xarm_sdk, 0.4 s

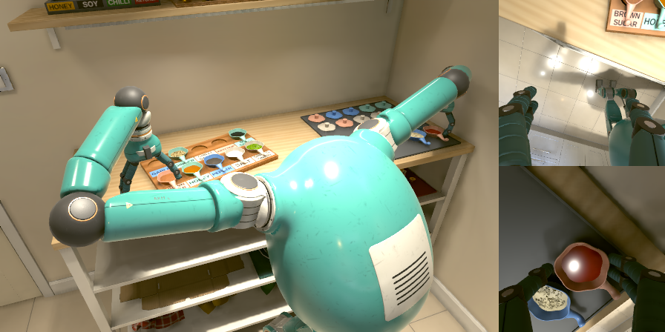R 186 -806 893, 3 0 -100, -90 -44 -2, 80, tips 0 -51 146, 12 45 146, -12 46 146. L 323 359 1056, 1 0 -100, 0 -100 0, 126, tips 0 75 145, 12 -74 147, -12 -74 147. Base. Camera -418 534 1578, 69 -46 -56, -57 -82 -4
right.set_servo_cartesian([186.2, -806.1, 893.0, -178.6, -0.5, -63.9])
right.set_gripper_position(539)
right.move_thumb(0.0, -51.4, 145.6)
right.move_index(11.5, 45.5, 146.3)
right.move_middle(-11.5, 45.9, 146.4)
left.set_servo_cartesian([323.2, 358.9, 1055.7, -179.8, -0.3, 0.1])
left.set_gripper_position(850)
left.move_thumb(0.0, 75.1, 145.4)
left.move_index(11.5, -74.1, 146.5)
left.move_middle(-11.5, -74.1, 146.5)
base.move(0.0, 0.0, 0.0)

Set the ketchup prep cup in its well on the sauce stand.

right.set_gripper_position(386)
right.move_thumb(0.0, -43.5, 145.6)
right.move_index(11.5, 38.3, 146.6)
right.move_middle(-11.5, 36.6, 146.3)
base.move(0.0, 0.2, 0.0)
